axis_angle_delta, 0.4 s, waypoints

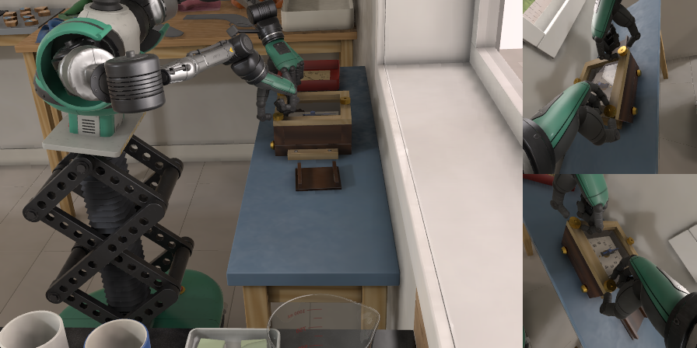R 453 -82 943, -1 0 -100, 85 53 -1, 17, tips 17 25 107, 17 69 108, 6 43 74, -10 40 64, -22 39 59. L 456 82 941, 1 1 -100, -59 81 0, 17, tips 16 -24 106, 17 -69 108, 6 -43 73, -10 -40 64, -22 -40 58. Base. Camera 570 -1500 1552, -10 88 -47, 99 8 -7

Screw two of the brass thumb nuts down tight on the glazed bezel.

right position: 0.1 0.1 0.0; rotation: 0.03 -0.03 1.00 8.6; gripper: 1.7; thumb: 0.0 0.0 0.0; index: 0.0 0.0 0.0; middle: 0.0 0.0 0.1; ring: 0.0 0.0 0.2; little: 0.0 0.0 0.1
left position: 0.1 0.0 0.0; rotation: -0.06 -0.01 1.00 8.6; gripper: 1.8; thumb: 0.0 0.0 0.0; index: 0.0 0.0 0.0; middle: 0.0 0.0 0.0; ring: 0.0 0.0 0.1; little: 0.1 0.0 0.1
base: 0.0 0.0 0.0
